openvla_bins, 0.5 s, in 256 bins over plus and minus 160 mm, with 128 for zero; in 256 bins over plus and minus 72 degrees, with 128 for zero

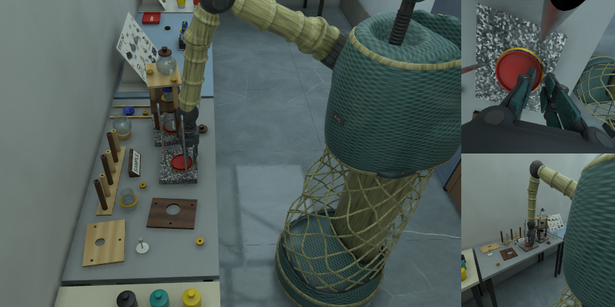R -171 11 1663, -2 72 69, 100 -2 5, 20. Base. Camera 1972, 2 -72 -69

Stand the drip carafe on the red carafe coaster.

167 67 96 128 122 122 138 128 128 128
